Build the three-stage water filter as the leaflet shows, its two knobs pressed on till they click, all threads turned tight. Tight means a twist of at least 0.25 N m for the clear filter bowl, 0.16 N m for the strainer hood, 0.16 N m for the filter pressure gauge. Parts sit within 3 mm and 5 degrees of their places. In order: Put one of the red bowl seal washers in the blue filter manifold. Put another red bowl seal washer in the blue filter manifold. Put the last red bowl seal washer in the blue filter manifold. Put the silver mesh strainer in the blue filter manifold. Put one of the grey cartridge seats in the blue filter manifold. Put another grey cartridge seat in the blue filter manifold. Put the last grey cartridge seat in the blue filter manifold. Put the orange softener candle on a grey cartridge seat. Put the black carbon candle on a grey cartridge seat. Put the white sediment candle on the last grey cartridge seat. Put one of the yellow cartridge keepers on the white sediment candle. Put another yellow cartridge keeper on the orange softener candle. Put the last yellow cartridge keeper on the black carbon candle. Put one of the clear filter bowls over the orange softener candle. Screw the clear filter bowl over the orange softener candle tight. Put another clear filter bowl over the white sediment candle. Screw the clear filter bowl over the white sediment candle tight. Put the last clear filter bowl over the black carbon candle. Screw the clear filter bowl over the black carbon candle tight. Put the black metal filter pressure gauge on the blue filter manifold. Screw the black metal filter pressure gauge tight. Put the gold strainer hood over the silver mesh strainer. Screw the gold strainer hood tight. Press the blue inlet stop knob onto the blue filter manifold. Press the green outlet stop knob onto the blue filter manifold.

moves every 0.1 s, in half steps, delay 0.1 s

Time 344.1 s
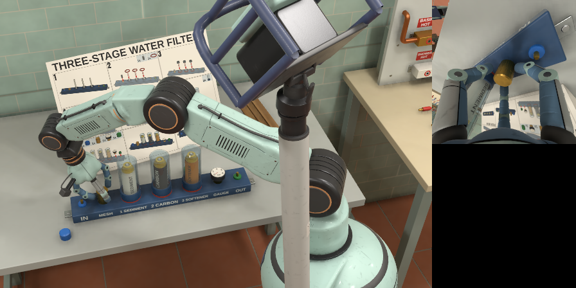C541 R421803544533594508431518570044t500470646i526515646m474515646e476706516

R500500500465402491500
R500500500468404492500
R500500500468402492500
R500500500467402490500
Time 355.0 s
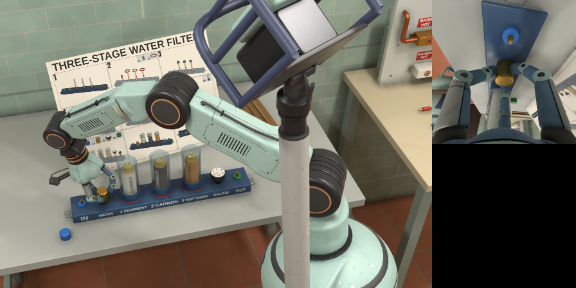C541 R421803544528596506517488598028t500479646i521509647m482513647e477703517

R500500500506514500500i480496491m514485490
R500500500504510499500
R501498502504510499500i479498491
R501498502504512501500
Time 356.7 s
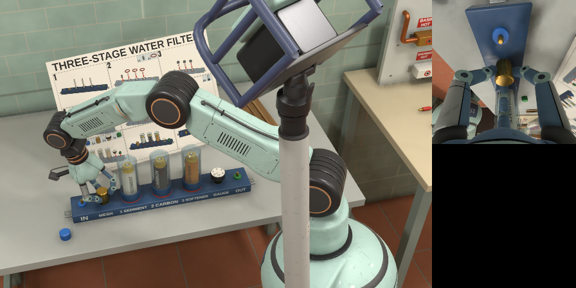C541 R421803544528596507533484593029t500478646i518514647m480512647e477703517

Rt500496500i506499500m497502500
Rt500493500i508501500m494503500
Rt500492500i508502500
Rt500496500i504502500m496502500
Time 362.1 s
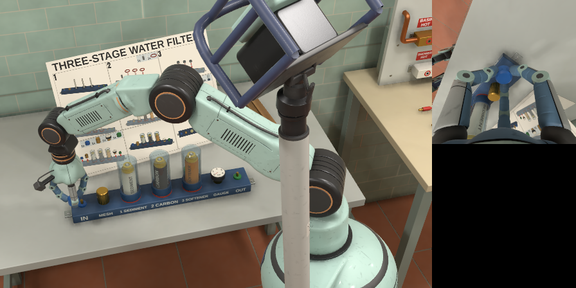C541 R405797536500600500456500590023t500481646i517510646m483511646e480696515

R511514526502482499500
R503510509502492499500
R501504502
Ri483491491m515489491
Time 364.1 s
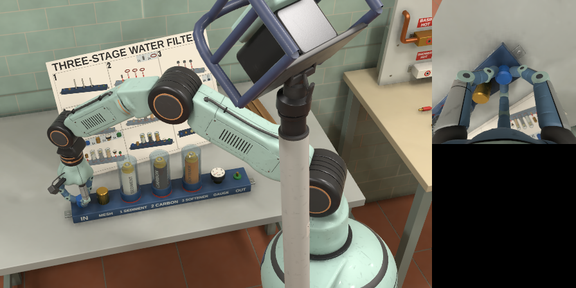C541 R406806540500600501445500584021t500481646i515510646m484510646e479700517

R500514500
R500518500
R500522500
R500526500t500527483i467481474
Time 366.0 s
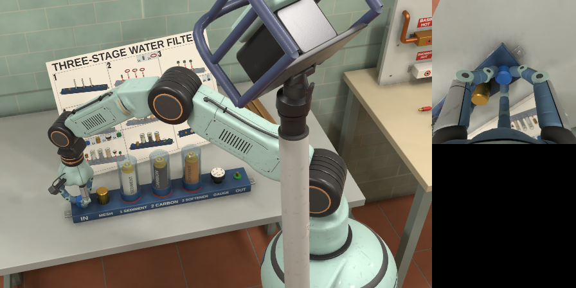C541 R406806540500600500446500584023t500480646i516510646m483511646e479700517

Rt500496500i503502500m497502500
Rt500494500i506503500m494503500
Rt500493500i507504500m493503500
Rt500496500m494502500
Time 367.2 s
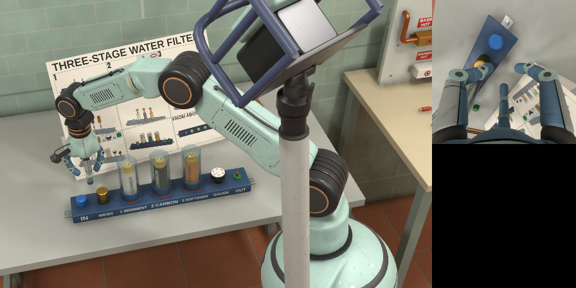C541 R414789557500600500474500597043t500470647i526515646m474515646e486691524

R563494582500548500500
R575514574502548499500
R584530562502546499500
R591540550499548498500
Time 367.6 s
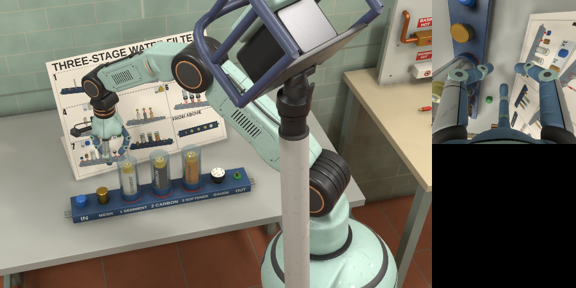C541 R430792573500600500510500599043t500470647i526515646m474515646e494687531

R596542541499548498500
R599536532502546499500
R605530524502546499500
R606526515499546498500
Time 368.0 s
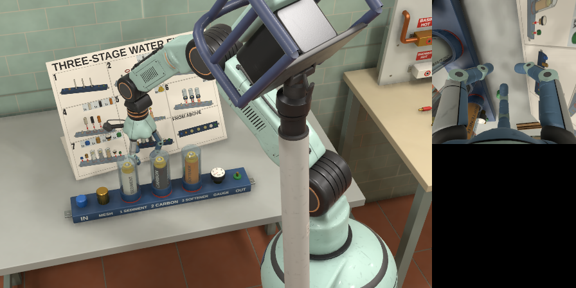C541 R452800580500600500545500589043t500470647i526515646m474515646e503681536

R608522508499546498500
R601518504499540498500
R589514502499530498500
R567514499502520499500
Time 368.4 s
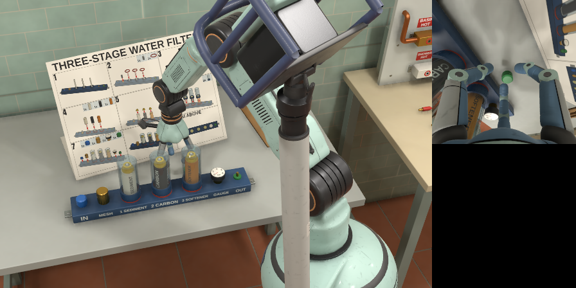C541 R474804581500600499570501572043t500470647i526515646m474515646e511675538

R542512499502510499500
R521508499499504498500
hold
hold
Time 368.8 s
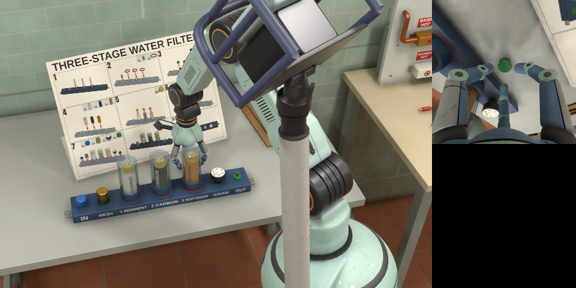C541 R480806581500600499573500568043t500470647i526515646m474515646e513674539

hold
R499510503
R497522503
R497530503
R499530503
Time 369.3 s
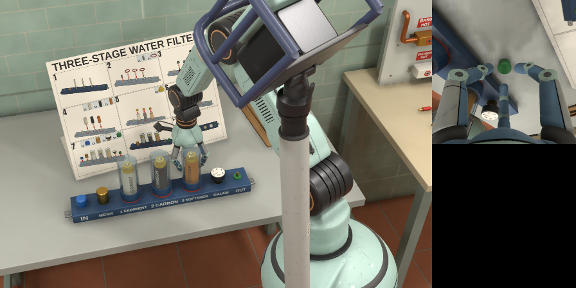C541 R480809581501600499573500568043t500470647i526515646m474515646e512677541

R500526500
R500518500
R500510500
hold
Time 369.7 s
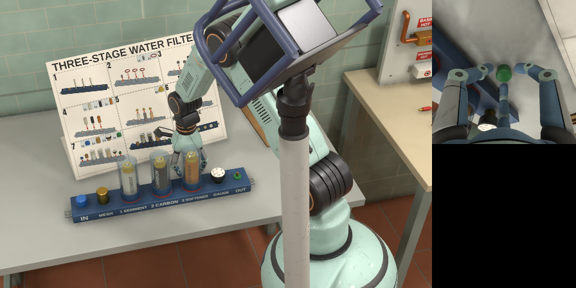C541 R480814581501600499573500568043t500470647i526515646m474515646e510680543

hold
hold
Rt500505500i497498501m504498501
hold
Rt500505500i496498500m504498500
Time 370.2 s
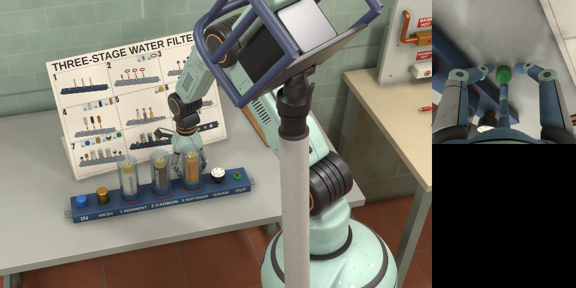C541 R480814581501600499573500568038t500474647i524514647m476514647e510680542

Rt500505500i495497500m505497500
Rt500505500i495497500m505497500
Rt500505500i495497500m505497500
Rt500505500i495497500m505497500
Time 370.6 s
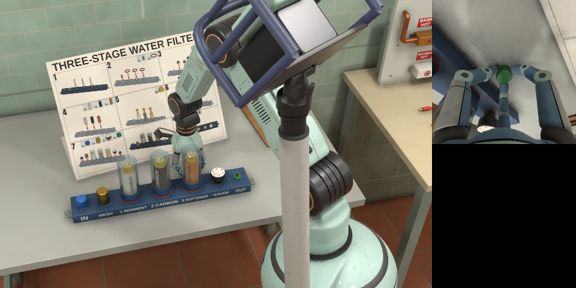C541 R480814581501600499573500568028t500479647i519511647m481511647e510680542

Rt500502499i498499499m502498499
Rt500506497i492496496m508495496
Rt500511495i486492493m514491492
Rt500514494i483490491m518489490
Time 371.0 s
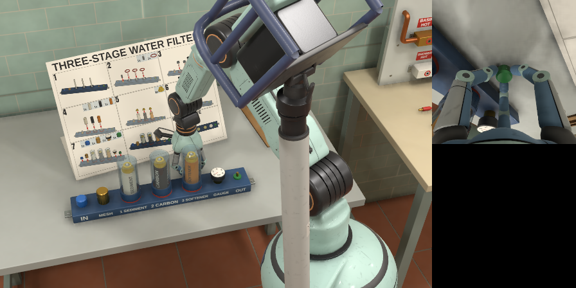C541 R480814581501600499573500568025t500480647i518510647m482510647e510680542

Rm517490491
R500496500500502500500t500510496i488493494m512493494
R500482500500510500500t500509496i489493495
R504462501500522500500m511493495
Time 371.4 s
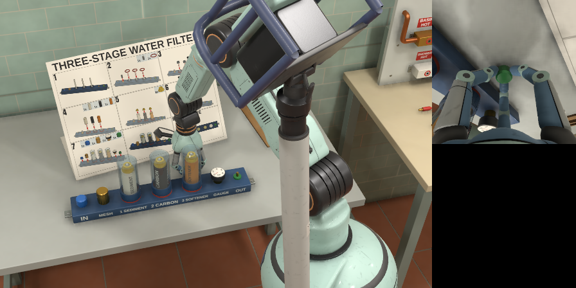C541 R480813581501600499575500566024t500480647i517510646m483510646e511679542

R513438500500542500500
R523422501500560500500
R541424503502570499500
R560436503500574500500t500510495i487492493m513492493
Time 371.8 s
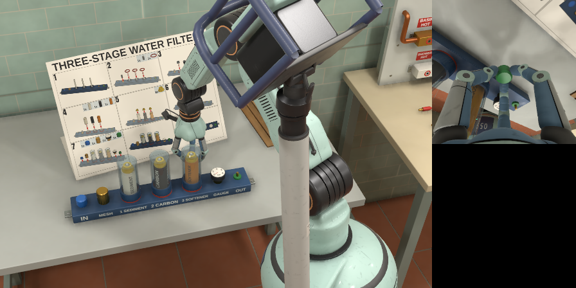C541 R485797582500600500595500530024t500480647i518510647m483510647e519669535

R575456498500576500500t500512494i485492492m514491492
R587474490499576498500t500513494i484491491m516490491
R591494476499576498500
R590512466499574498500
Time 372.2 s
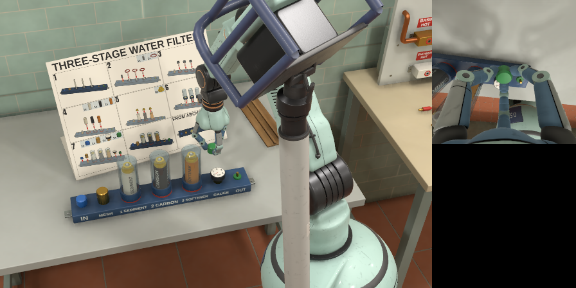C541 R504791579499600500596501472023t500481646i517510646m483510646e529661530

R576524462499572498500
R556530460499566498500
R533530468501548497500
R516524480501530497500
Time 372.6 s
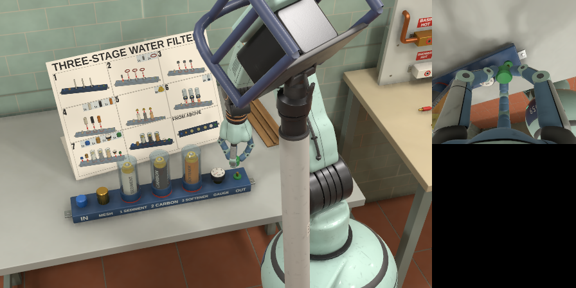C541 R516797571500600500573500432023t500481646i517510646m483510646e533659529

R507514489500516500500t500511495i487492493m513492493
Rt500509496i490493495m511493495
hold
R500500500499498498500
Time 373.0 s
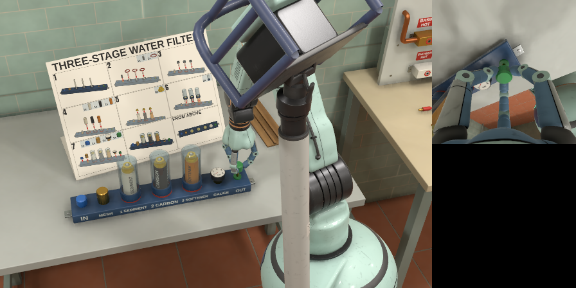C541 R517799569500600500568500427024t500480646i518510646m483510646e532660530

hold
hold
Rt500511495i487492493m514492493
R501504502t500518491i479487487m521487487
R501508502t500521489i475485484m525485484
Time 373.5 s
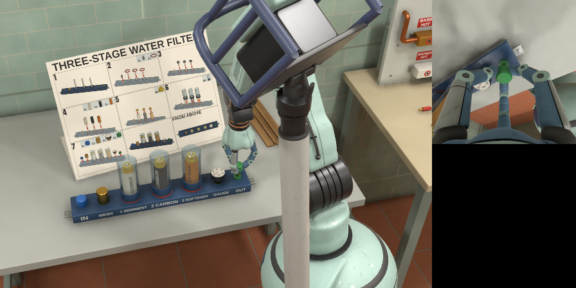C541 R517799569500600500568500427024t500480646i517510646m483510646e532660530

R501510502
R501510502
R500510500
R500510500
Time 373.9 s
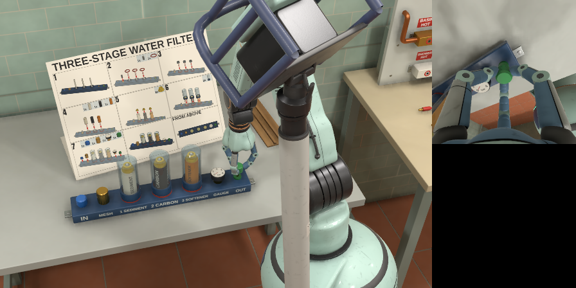C541 R517801570500600500568500427022t500481646i517510646m484510646e531661532

R500510500
R500510500
R500510500
R500510500
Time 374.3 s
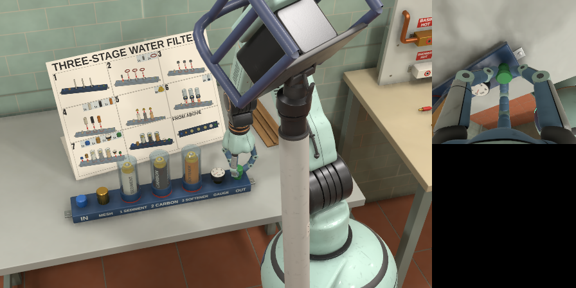C541 R517803570500600500568500427022t500481646i517510646m484510646e530662534

R500510500
R500510500
R500510500
R500510500
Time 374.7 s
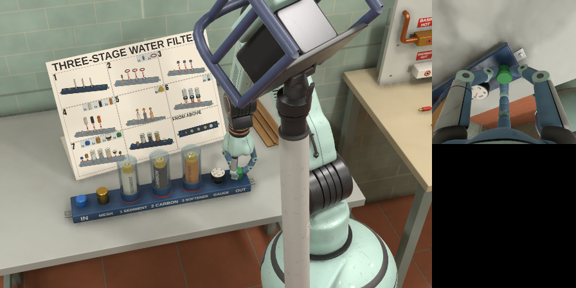C541 R517806570500600500568500427022t500481646i517510646m484510646e529664535

R500512500t500522489i475484483m525484483
R500514500t500524487i472482480m528482480
R500518500t500526485i469481477m530480477
R501520502t500527484i468481475m533480474
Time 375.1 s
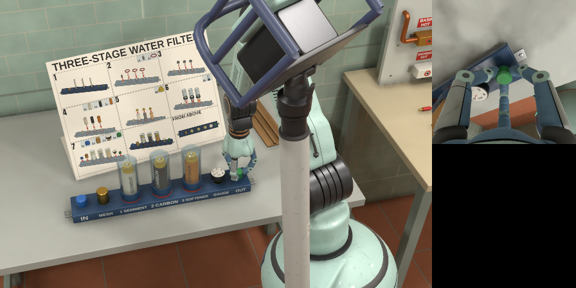C541 R517806569500600500569500427022t500481645i516510645m484510645e529664536

R501524502
R499500503500500500500
R501500502
hold
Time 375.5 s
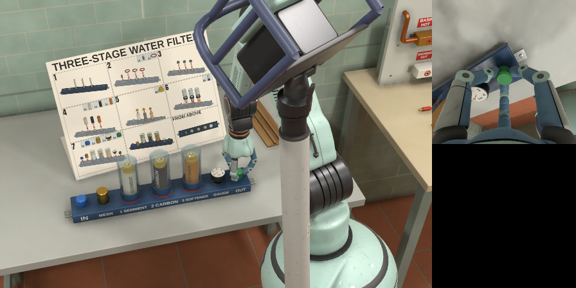C541 R517806570500600500569500427021t500482645i516510645m484510645e529664536

hold
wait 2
R500500500
R500496500
Rt500525486i470482478m531482477
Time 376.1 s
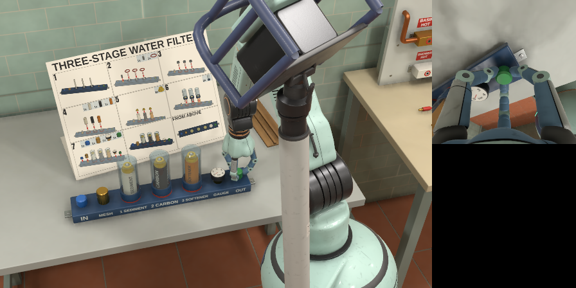C541 R517806569500600500569500427021t500481645i516510645m484510645e529664536

Rt500521489i475485484m526485483
Rt500524487i472483480m529483479
Rt500526485i469482477m532481476
R500500500t500528484i468481475m533480474
hold
Rt500527484
hold
Rt500524487i472483480m529482479
Rt500510495i487492493m513492493
R501498502500502500500t500499500i501500500m499500500
Rt500497500i502501500m498501500
R500498500t500496500i504502500m497502500
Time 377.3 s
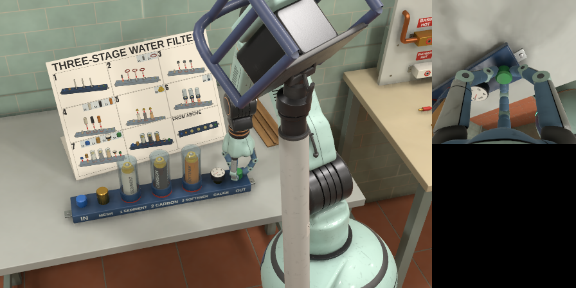C541 R517806570500600500568500427025t500480646i517511646m482511646e529664536

Rt500493500i506503500m494503500
Rt500493501i507503501m493503500
Rt500496501i505502501m495502501
Rt500497501i504502501m497502501
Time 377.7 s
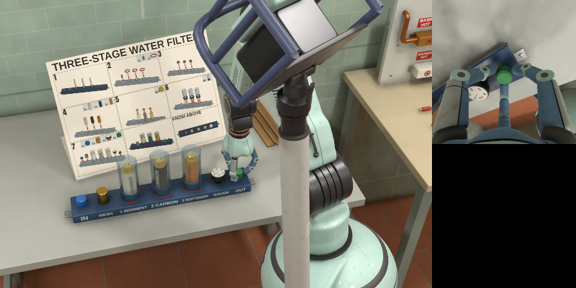C541 R517806570500600500568500427039t500472646i523514646m476514646e529664535

R501490497t500486500i512507500m488507500
R503474495t500485500i512507500m488507500
R503452491i510506500
R506432485i505503500
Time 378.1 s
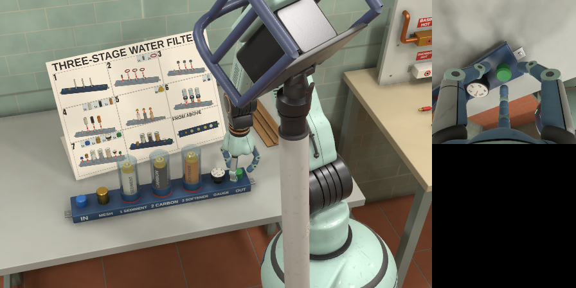C541 R517802569500600500568500427063t500459647i534519647m466520647e532660530

R506420481498500501500t500499500
R506414481
R505420484
R503432484
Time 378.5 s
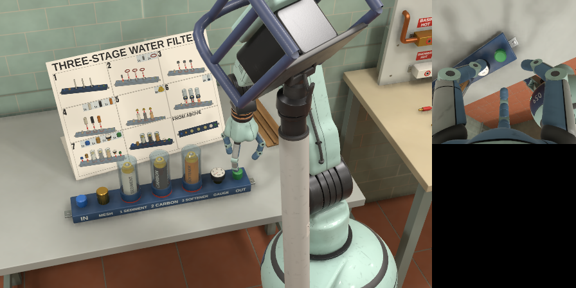C541 R519784565500600500568500427069t500457647i537521646m463521647e540651514

R503450489
R502466493
R501482497
hold
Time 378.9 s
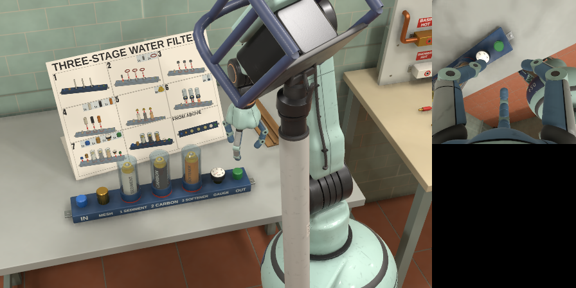C541 R519774562500600500568500427069t500457647i537521646m463521647e544649506

R500500500
hold
hold
hold
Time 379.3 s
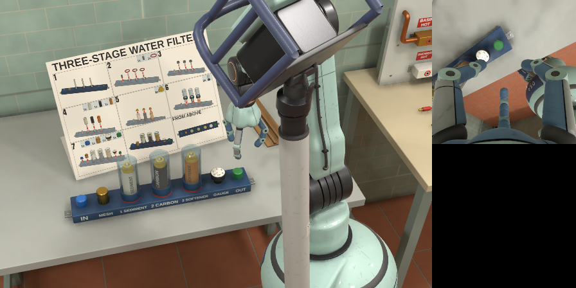C541 R519773562500600500568500427069t500457647i537521646m463521647e544649506

hold
hold
hold
hold
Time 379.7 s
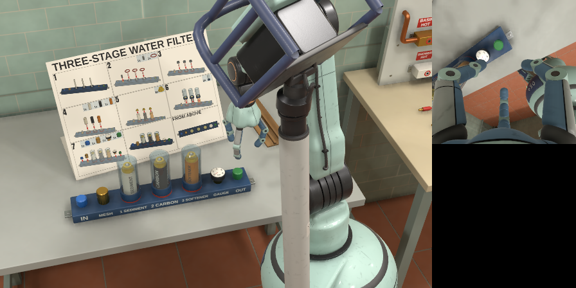C541 R519773562500600500568500427069t500457647i537521646m463521647e544649506

done
